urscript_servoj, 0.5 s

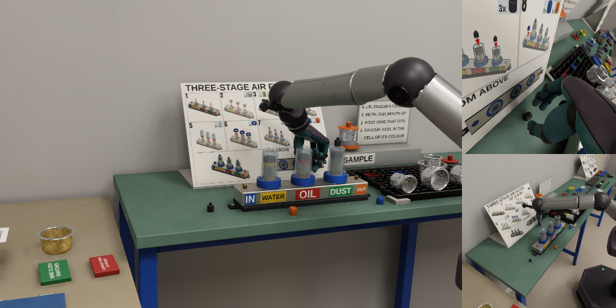R joints -42 56 -35 51 -9 83 98, 649 177 46, 0 0 -100, 22 -98 0, 25, tips 15 27 124, 23 67 125, 6 68 125, -10 40 66, -21 39 59. Torso joints 585. Base. Camera -502 948 409, 88 -41 -23, -42 -91 2
servoj([-0.7347, 0.9727, -0.6111, 0.8976, -0.1488, 1.4506, 1.7088])
rq_move(188)
set_thumb([0.015, 0.027, 0.124])
set_index([0.023, 0.067, 0.125])
set_middle([0.006, 0.068, 0.125])
set_ring([-0.010, 0.040, 0.066])
set_little([-0.021, 0.039, 0.059])
set_torso([0.585])
set_base([0.000, 0.000, 0.0000])

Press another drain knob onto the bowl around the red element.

servoj([-0.7382, 1.0049, -0.6053, 0.9280, -0.1403, 1.4047, 1.7420])
rq_move(215)
set_thumb([0.015, 0.032, 0.124])
set_index([0.023, 0.062, 0.125])
set_middle([0.006, 0.061, 0.125])
set_ring([-0.010, 0.040, 0.067])
